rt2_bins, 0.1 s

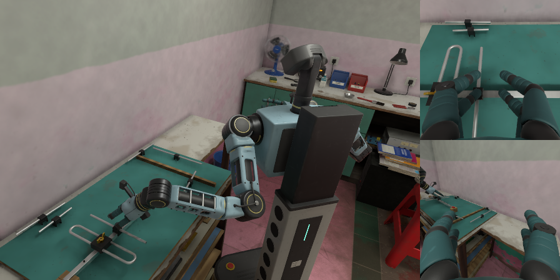R 385 -83 278, 19 98 -7, 98 -18 12, 112, tips 19 -66 131, 19 66 131, -19 66 131, -19 -66 131. L -17 665 103, 49 50 -71, 71 -71 -1, 31, tips 19 24 131, 19 -23 131, -19 -23 130, -19 23 131. Base. Camera -793 677 804, 82 -32 -47, -32 -94 9

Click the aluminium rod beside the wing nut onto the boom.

0 128 129 128 128 128 128 0 128 128 128 128 128 128 128 128 128 128 128 128 126 131 133 128 128 128 185 128 128 128 128 128 128 128 128 128 128 128 128 128 128 128
